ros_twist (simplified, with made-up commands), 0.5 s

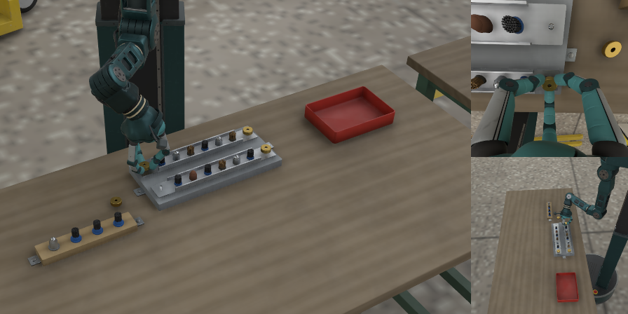R 334 9 43, 0 0 -100, -3 -100 0, 18, tips 0 -17 152, 15 9 152, -16 9 152. Base. Camera 1784 60 1229, -77 9 -63, 8 100 4

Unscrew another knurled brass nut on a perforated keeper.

twist: {linear: {x: 0.002, y: 0.000, z: -0.001}, angular: {x: -0.01, y: 0.00, z: -0.89}}
gripper: {position: 0.028}
thumb: {thumb_x: 0.000, thumb_y: -0.019, thumb_z: 0.003}
index: {index_x: 0.021, index_y: 0.010, index_z: 0.005}
middle: {middle_x: -0.020, middle_y: 0.012, middle_z: 0.005}
cmd_vel: {linear: {x: 0.000, y: 0.000}, angular: {z: 0.000}}
